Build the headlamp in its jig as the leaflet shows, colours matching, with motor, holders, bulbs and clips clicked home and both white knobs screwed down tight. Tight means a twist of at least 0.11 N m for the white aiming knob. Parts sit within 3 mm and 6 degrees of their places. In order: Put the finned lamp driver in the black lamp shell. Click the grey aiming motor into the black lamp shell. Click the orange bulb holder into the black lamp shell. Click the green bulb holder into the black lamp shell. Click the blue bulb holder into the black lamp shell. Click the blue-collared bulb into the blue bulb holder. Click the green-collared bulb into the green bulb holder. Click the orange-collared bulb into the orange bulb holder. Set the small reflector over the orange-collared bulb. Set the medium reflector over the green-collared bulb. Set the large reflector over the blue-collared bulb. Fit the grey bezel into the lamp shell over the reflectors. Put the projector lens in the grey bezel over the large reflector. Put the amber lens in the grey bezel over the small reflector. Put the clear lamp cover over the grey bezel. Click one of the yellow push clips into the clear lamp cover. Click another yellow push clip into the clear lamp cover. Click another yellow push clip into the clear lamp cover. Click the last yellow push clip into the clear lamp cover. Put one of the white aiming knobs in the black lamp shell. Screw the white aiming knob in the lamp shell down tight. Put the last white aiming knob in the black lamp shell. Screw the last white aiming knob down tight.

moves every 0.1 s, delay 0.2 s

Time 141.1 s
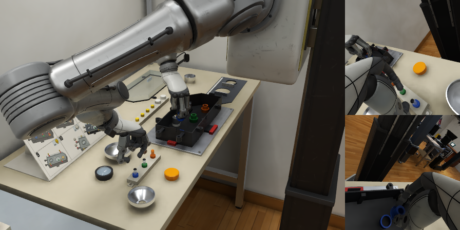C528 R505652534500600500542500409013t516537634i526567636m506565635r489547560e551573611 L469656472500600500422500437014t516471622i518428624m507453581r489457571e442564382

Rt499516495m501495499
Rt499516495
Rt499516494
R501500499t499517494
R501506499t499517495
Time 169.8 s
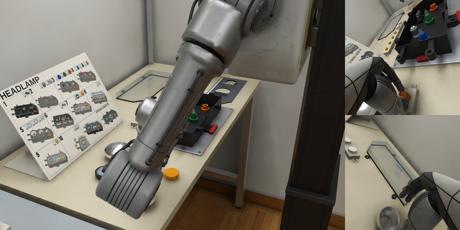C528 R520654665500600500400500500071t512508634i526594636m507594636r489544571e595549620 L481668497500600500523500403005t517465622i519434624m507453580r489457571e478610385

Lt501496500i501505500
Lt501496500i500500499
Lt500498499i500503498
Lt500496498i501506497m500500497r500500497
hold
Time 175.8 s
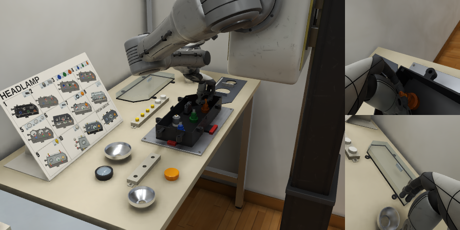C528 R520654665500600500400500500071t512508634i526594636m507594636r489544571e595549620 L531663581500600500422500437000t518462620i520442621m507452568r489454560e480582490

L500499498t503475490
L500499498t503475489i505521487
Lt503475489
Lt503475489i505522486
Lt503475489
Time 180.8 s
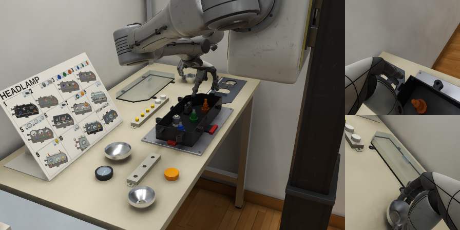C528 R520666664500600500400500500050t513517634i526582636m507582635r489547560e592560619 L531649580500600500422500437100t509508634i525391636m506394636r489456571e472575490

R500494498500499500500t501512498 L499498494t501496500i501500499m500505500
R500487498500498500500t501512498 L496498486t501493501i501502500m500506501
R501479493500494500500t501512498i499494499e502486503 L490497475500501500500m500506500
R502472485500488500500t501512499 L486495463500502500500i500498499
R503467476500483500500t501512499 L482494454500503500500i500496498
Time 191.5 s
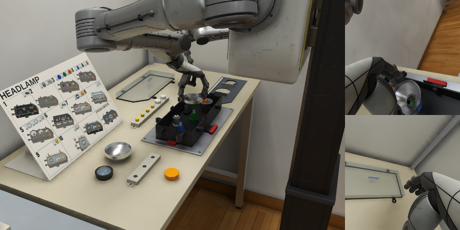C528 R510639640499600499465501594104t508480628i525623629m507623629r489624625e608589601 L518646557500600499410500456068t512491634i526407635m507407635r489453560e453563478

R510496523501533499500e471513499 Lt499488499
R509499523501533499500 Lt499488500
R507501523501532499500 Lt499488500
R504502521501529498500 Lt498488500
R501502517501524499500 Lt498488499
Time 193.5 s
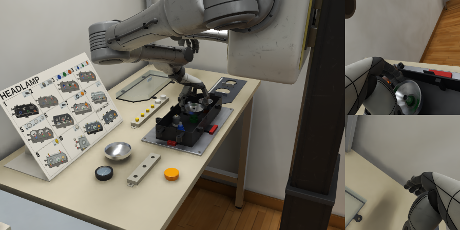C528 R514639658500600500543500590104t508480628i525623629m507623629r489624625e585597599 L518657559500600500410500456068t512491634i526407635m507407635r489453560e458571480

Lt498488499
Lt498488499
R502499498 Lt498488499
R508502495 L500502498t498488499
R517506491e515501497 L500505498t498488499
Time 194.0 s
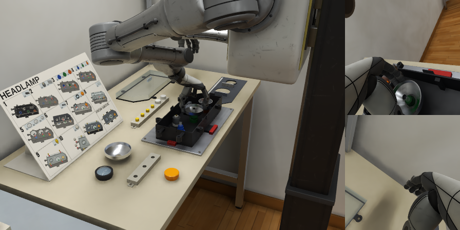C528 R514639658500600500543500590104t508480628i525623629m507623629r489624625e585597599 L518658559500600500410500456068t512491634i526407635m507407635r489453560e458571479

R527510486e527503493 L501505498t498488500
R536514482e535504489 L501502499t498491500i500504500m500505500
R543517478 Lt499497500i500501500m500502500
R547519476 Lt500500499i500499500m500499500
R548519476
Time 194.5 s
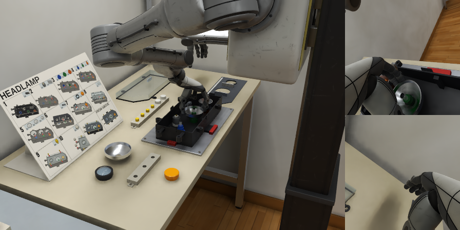C528 R529646651500600500543500590104t508480628i525623629m507623629r489624625e601599594 L518660559500600500410500456069t512492634i526407635m507407635r489453560e459572479

R547519476e544498479 L500498498t500501500i500499500m500499500
R544518478e541496480 L500491498i500499500m500499500
R539516480e535496481 L499482498t500501500i500498500m500498500
R530512485e525497485 L494476494t499505500i500495500m500495500r500501501
R521508489 L486474487t499508500i500492500m500492500r500502505
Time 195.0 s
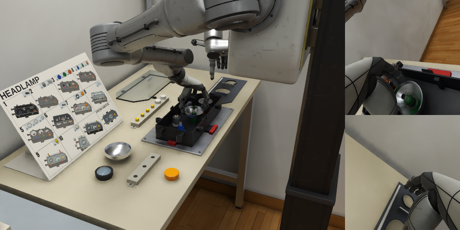C528 R552655640500600500543500590104t508480628i525623629m507623629r489624625e624599583 L518656559500600500410500456072t511493633i526405635m507405635r489453560e457570479

R510503494 L475478477t498510500i499490500m500490500r500503507e475481479
L464484468t498510500i499490500m500490500r500503507e471483470
L458490463t499508500i500491499m500491500r500501506e471486463
L457494462t499505500i500496500m500495500e475490462
R501499499 L458498462e478492460
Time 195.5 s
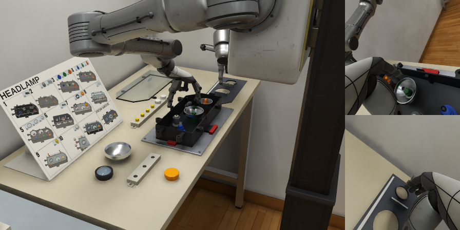C528 R557658637500600500543500590104t508480628i525623629m507623629r489624625e628598580 L504647547500600501410500456101t509508633i526390635m507390635r489457569e444561466

L458501462r500500501e481494460
L457503462e484495461
L457504462e487496461
L457505462e489497460
L457506462e492499462
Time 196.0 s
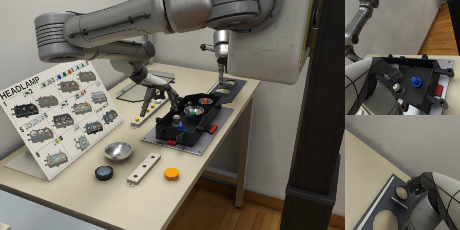C528 R558658637500600500543500590104t508480628i525623629m507623629r489624625e629598580 L482647528500600501410500456104t509510633i526390636m507388635r489457571e434558445

L457507462e494500464
L458509463e496500467
L461510466e498502472
L467509470e500504476
L475508477e500502485
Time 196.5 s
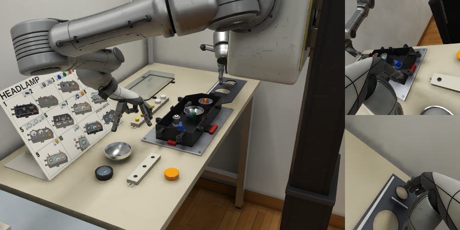C528 R557658637500600500543500590104t508480628i525623629m507623629r489624625e629598580 L460651510500600501410500456104t509510633i526391636m507388635r489457571e431558426

L483506484
L491503491
hold
hold
hold
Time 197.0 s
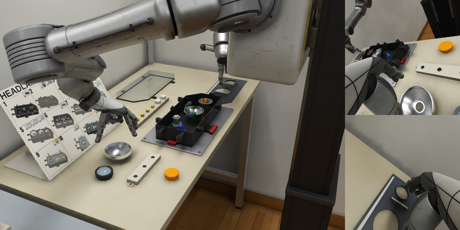C528 R557658638500600500543500590104t508480628i525623629m507623629r489624625e629598580 L452654502500600500410500456104t509510633i526391636m507388635r489457571e431558420

L501507500
L501515500
L501522499
L501523499t500497501m500502500
L501520499t501494501i500502500m500505500
L501515498t501491501i500506500m500508500
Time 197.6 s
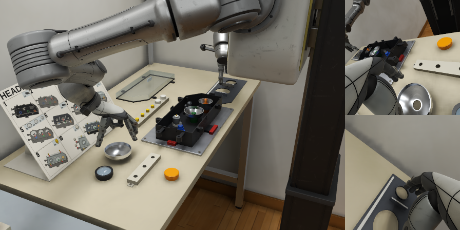C528 R557658637500600500543500590104t508480628i525623629m507623629r489624625e629598580 L452661503500600500410500456104t509510633i526391636m507389635r489457571e433564422

L500508499t502490500i500508499m500510500
Lt501492499m500505500
Lt500499499i500501499m500505500
Li500499500m500502500
Lt500495501i500501501m500504500r500500498
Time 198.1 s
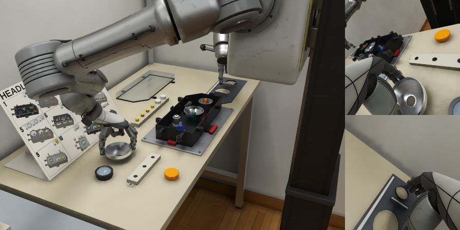C528 R557658637500600500543500590104t508480628i525623629m507623629r489624625e629598580 L452666503500600500410500456084t511499634i525399635m507398635r489457571e434567423

Lt500488502i500504501m500505500r500500497
Lt500488502r500500497
Lt500488500i500505500m500507499r500500497
L501498498t500489500m500508500r500500497
L501492499t500490500r500500497
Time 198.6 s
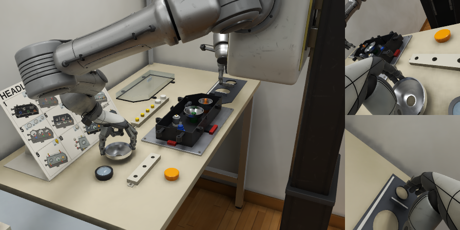C528 R557658637500600500543500590104t508480628i525623629m507623629r489624625e629598580 L452666503500600500410500456082t511497635i526399636m507399635r489456568e434567423

L502484500t500489500r500499497e496488500
L507474503t500489501m500507500r500499497e494482501
L513467506t500488501r500499497e493479502
L522464511t500488501e493478506
L530462516t500488501r500499498
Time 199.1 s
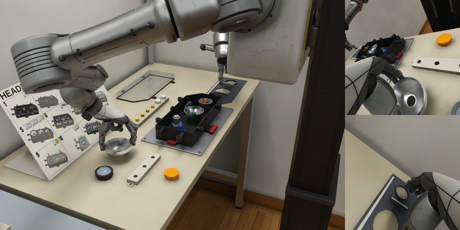C528 R557658637500600500543500590104t508480628i525623629m507623629r489624625e629598580 L454659504500600500410500456082t511498634i526400636m507399635r489455563e432560422

L536464520t500489501
L539467522t500489500r500499499
L541472523t500488500r500499499
L543477524t500488500e502491531
L545484525t500489501e504494534
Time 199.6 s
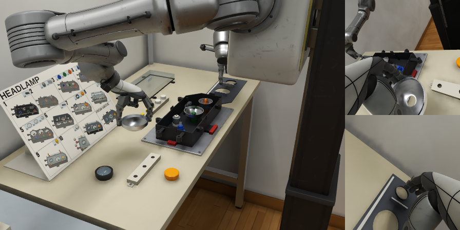C528 R558658637500600500543500590104t508480628i525623629m507623629r489624625e629598580 L468642513499600500410499456082t511498634i526400636m507399635r489454561e430552428

L547491526t500489501
L547501526t500489501
L544510524t500488501
L538520520t500488500
L529525515t500488500
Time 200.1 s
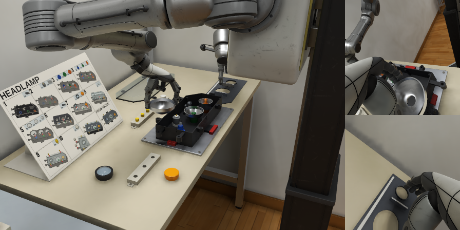C528 R558658638500600500543500590104t508480628i525623629m507623629r489624625e628598580 L494637528500600499410499456082t511498634i526400636m507399635r489454560e434553450

L519523509t500489500
L512518505t500489501
L505510502t500489501
Lt500488501
Lt500488501
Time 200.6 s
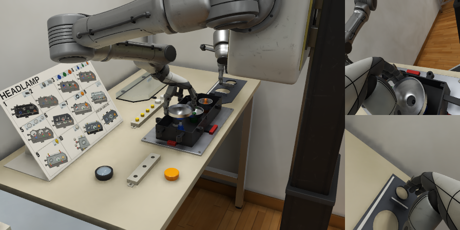C528 R557658637500600500543500590104t508480628i525623629m507623629r489624625e628598580 L505647535500600499410500456082t511498634i526400636m507399635r489454560e440563457

Lt500489500
L501501498t500489500
L500506498t500489500
L500511498t500489501i499504501
L500514499t500489501
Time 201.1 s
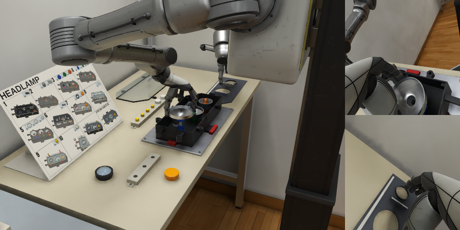C528 R557658637500600500543500590104t508480628i525623629m507623629r489624625e628598580 L505648535500600500410500456082t511498634i526400636m507399635r489454560e440563457

L500515498t500489501e504507503
L500513498t500488500
L500509499t500488500
L501506499t500489500
L501505498t500489501
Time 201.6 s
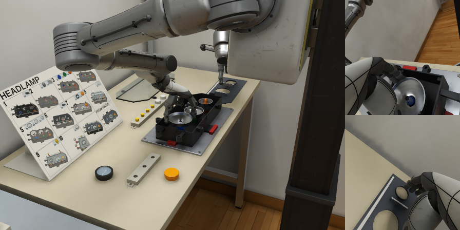C528 R557658637500600500543500590104t508480628i525623629m507623629r489624625e628598580 L505655535500600500410500456082t511498634i525400636m507399635r489454560e442567458

L501503498t500489501
Lt500489501
L500499499t500489500
Lt500489500
R501500498 Lt500486500i499505500m500508499
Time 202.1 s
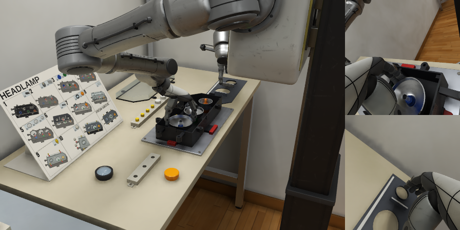C528 R557658637500600500543500590104t508480628i525623629m507623629r489624625e628598580 L505658535500600500410500456082t511498634i525400636m507399635r489454560e442568458

R500506498 L500502498t500483500i499507500m500509499
R500514498 L500505498t500483500m500510499
R500520499 L501505499t500482500i499508500
R500523499t500503501i500498501m500498501r500498501 L501503499t500487501i500506501m500508500
R500520498t501507503i500494503m500495503r500495503 Lt500495500i500502500m500503500
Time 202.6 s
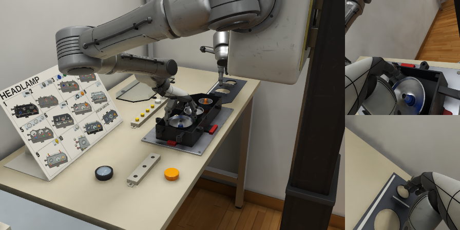C528 R557662637500600500543500590104t508480628i525623629m507623629r489624625e627600579 L505659535500600500410500456081t511497634i525400636m507399635r489454560e443569458

R501515498t501510505i500491505m500492505r500491505 Lt500501500i500499500m500499500
R501507498t501510505i500490505m500490505r500490505e498501501
Rt500500499i500501500m500499500r500495503 Li500499500m500499500
Rt499505500i500498500r499500500 L500494499t500501500i500499500m500499500
Rt500513502i500495501m500500499r500499500 L500489499t500502500i500497500m500497500
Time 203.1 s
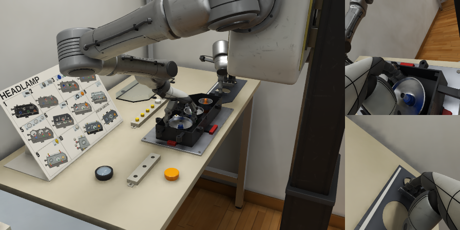C528 R557670637500600500543500590104t508486631i525616633m506615634r489615630e626602578 L505660535500600500410500456085t510499634i526399635m507398635r489454560e443570458

Rt499515503i500492502m500497500r500497501 L500487499t499505500i500495500m500495500r500501503
Rt499514503i500491503m500495501 L501488498m500496500r500501506
Rt499513503r500496501 Lr500501507
Rt499513502r500495501 Lr500501506
Rt499514502i499491502 L501499499r500501505
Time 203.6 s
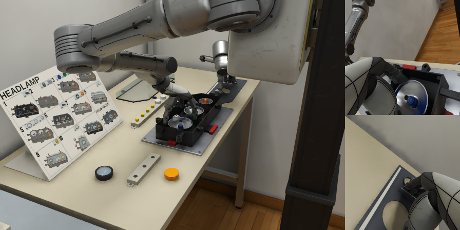C528 R557670637500600500543500590104t509489631i525616633m507616633r489616630e626602578 L505655535500600500410500456095t510504634i526393635m507393635r489455564e442567457

Rt499514502r500497501 Lr500501504
Rt499513502 L500498498t500499500i500502500m500502500
R500492499500498500500t499513502r500496501 L496493495500501500500t501495500i500505500m500506500r500501501
R500483499500494500500t499513502r500495501 L491487491500502500500t501492500i500508500m500509500
R499470499501485500500t498513502 L485480484500504500500t502490500i500510500m500505500
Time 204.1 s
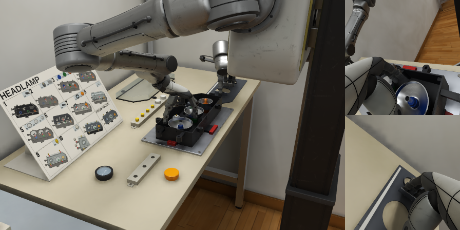C528 R557670637500600499543501590104t509489632i525616632m507616633r489616630e626602578 L505654534500600500410500456093t510504634i526395635m507394635r489456571e441566457

R498461498501477500500t498513502r500496501e526465515 L480477478500506500500t501496500i500505500m500505500
R495456496500471500500t498513502e528455519 L473476471500507500500i500499500m500501500
R492455494500468500500t498513502e526451519 L468479467500507500500t500495500i500502500m500504500r500500499
R487456492500467500500t498513502e522450519 L464485464499507500500t500499500i500501500m500501500r500499500
R483458489500467501500t498513502e516450519 L463492463499508499500t500497500m500502500r500499500
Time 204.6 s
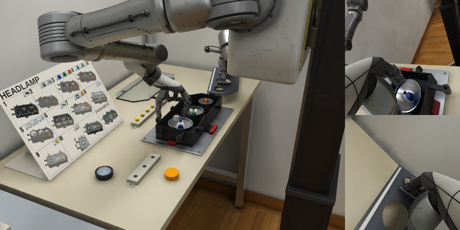C528 R556653636501600500508500600104t509489632i525615632m506616633r489616630e639584585 L494644524500600501406500465076t511495634i526402636m507402635r489457571e433555445

R478461487500467501500t498513502e510451520 L462500463499508499500t500501500i500501500m500501500r500500501
R475464484500467501500t498513502 L462507463499508500500
R472469480499467500500t498513502i500491503 L462512463499508500500
R470475476499467500500t498513502 L464515464499508500500e499502475
R469481472500467501500t498513502 L464518464499507500500e500503479
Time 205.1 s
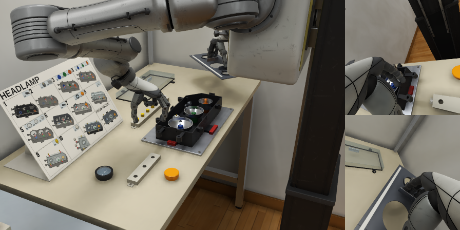C528 R545634630501600501452500588104t509489632i525616632m506616633r489616630e643560595 L475643506500600501403500478072t511493634i526405636m507405635r489457572e430552427

R470486468500468501500t497513502 L464520465499507501500e501505481
R472492465499468501500t497513502 L465520465499507501500e502509482
R474496462499467501500t497513502 L465518465499508501500e502507484
R479501459499467501500t497513502 L468516468500507500500e502506487
R484504458499467501500t497512502r500495501 L472512472500506500500e501502491
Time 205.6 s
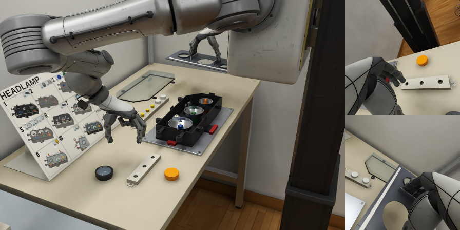C528 R530627615501600501411500546104t509489632i525616633m507616633r489616630e635546604 L457653488500600500400500490072t511493634i526405636m507405635r489457572e430554416

R487508457499467501500t497512502 L479507478499505501500e501502494
R490510457499468501500t497513502 L486503484499503501500e501502495
R493512456499468500500t497513502r500497501 L493501491e500500499
R495513456499467500500t497513502 Le500500501
R496514457499467500500t497513502 L500499499
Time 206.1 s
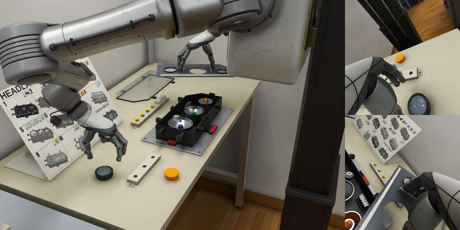C528 R523631596500600501400500495104t509488632i525615633m507615633r489615630e626541610 L445657478500600501400500499072t511493634i526405636m507405635r489457572e431555412

R497516457499467501500t497513502r500496501
R497517457499467500500t497513502
R496518457499467500500t497513502
R495518459499468500500t497513502
R494519462499470500500t497513501
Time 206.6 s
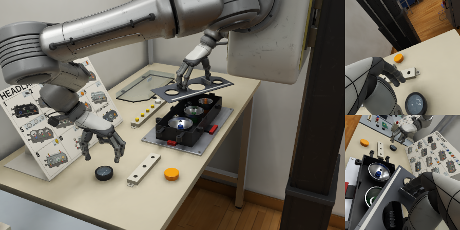C528 R521641572500600501423501436104t509488632i525615633m507615633r489615630e606546618 L445657477500600500400500499072t511493634i526405636m507405635r489457572e431555412

R494515470499476500500t497513501
R494511479499483499500t497512501r501495501
R496505489500491499500t496510501i499489503m500495501
R499501495t496510501
Rt496510501r500494502
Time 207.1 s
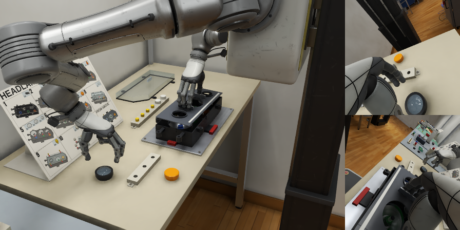C528 R518649558500600500456500410104t509490632i525616633m507617633r489616630e591555620 L445657477500600500400500499072t511493634i526405636m507405635r489457572e431555412

R501499498t496511501
R500499499499500500500t496511501i499490503
R501502500498500497500t496511501r500494502
R501505502498501495500t496511501r500493502
R501507501498501495500t496511501
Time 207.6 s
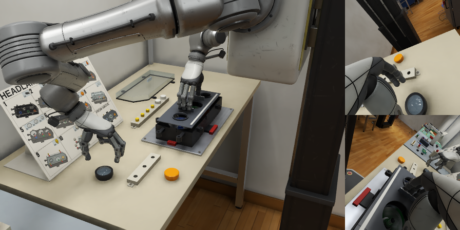C528 R518649557501600499457500410104t509489632i525616633m507616633r489616630e590555620 L445657477500600500400500499072t511493634i526405636m507405635r489457572e431555412

R501506500498500497500t496511501
R501504500499500498500t496510501
R500503500t496510501
R499501500t496511501
R499500500t496511501
